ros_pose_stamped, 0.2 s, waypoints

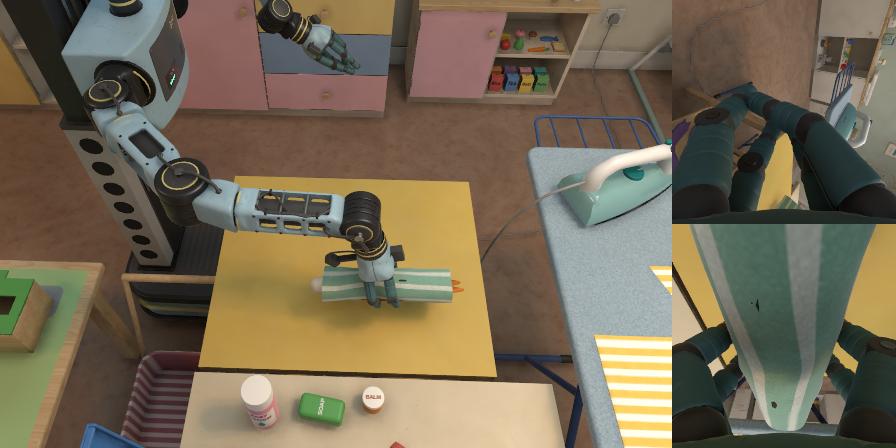R 620 -492 877, 26 -5 -96, -2 100 -6, 52, tips 19 -33 130, 19 35 131, -19 37 131, -19 -36 131. L 528 122 942, 82 0 -57, 57 0 82, 0, tips 19 -21 124, 19 -30 139, -19 -10 140, -19 10 140. Base. Camera 547 -1003 1795, -3 58 -81, 100 5 0
right_pose: {position: {x: 0.6197, y: -0.4923, z: 0.8766}, orientation: {x: -0.013, y: 0.991, z: -0.026, w: 0.130}}
right_gripper: {position: 0.0520}
right_thumb: {thumb_x: 0.0186, thumb_y: -0.0328, thumb_z: 0.1299}
right_index: {index_x: 0.0186, index_y: 0.0354, index_z: 0.1313}
right_middle: {middle_x: -0.0186, middle_y: 0.0374, middle_z: 0.1312}
right_ring: {ring_x: -0.0186, ring_y: -0.0361, ring_z: 0.1306}
left_pose: {position: {x: 0.5283, y: 0.1218, z: 0.9419}, orientation: {x: 0.626, y: 0.628, z: 0.328, w: 0.326}}
left_gripper: {position: 0.0000}
left_thumb: {thumb_x: 0.0185, thumb_y: -0.0213, thumb_z: 0.1237}
left_index: {index_x: 0.0186, index_y: -0.0305, index_z: 0.1393}
left_middle: {middle_x: -0.0186, middle_y: -0.0103, middle_z: 0.1396}
left_ring: {ring_x: -0.0186, ring_y: 0.0100, ring_z: 0.1397}
base: {forward: 0.0000, left: 0.0000, turn_left: 0.000}

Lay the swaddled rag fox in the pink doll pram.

right_pose: {position: {x: 0.6197, y: -0.4917, z: 0.8771}, orientation: {x: -0.013, y: 0.991, z: -0.026, w: 0.130}}
right_gripper: {position: 0.0373}
right_thumb: {thumb_x: 0.0185, thumb_y: -0.0160, thumb_z: 0.1268}
right_index: {index_x: 0.0186, index_y: 0.0078, index_z: 0.1243}
right_middle: {middle_x: -0.0186, middle_y: 0.0072, middle_z: 0.1233}
right_ring: {ring_x: -0.0186, ring_y: -0.0084, ring_z: 0.1244}
left_pose: {position: {x: 0.5282, y: 0.1219, z: 0.9419}, orientation: {x: 0.626, y: 0.628, z: 0.327, w: 0.326}}
left_thumb: {thumb_x: 0.0185, thumb_y: -0.0275, thumb_z: 0.1190}
left_index: {index_x: 0.0186, index_y: -0.0198, index_z: 0.1384}
left_middle: {middle_x: -0.0186, middle_y: -0.0106, middle_z: 0.1395}
left_ring: {ring_x: -0.0186, ring_y: 0.0105, ring_z: 0.1394}
